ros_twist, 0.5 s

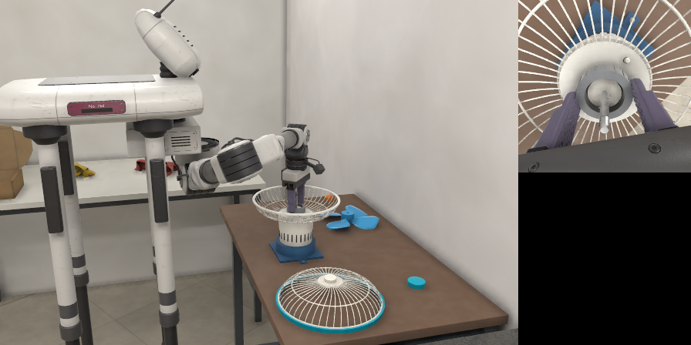R 533 -58 159, 0 0 -100, -67 -74 0, 56. Base. Camera 56 -1466 710, 24 93 -29, 97 -25 -1

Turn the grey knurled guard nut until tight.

twist: {linear: {x: -0.001, y: 0.000, z: -0.001}, angular: {x: 0.00, y: 0.01, z: -0.02}}
gripper: {position: 0.066}
cmd_vel: {linear: {x: 0.000, y: 0.000}, angular: {z: 0.000}}
